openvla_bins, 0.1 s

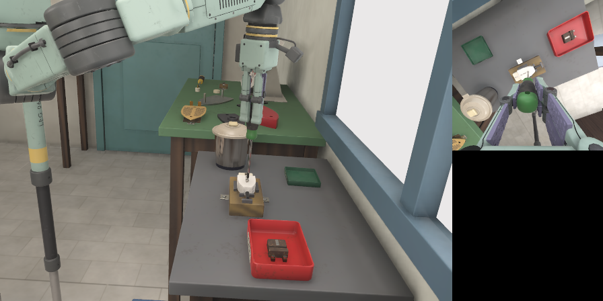R 60 -81 814, -6 94 34, -44 28 -85, 28. Base. Camera 1123, 6 -94 -35

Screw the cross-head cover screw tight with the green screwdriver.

128 128 128 130 88 112 39 128 128 128
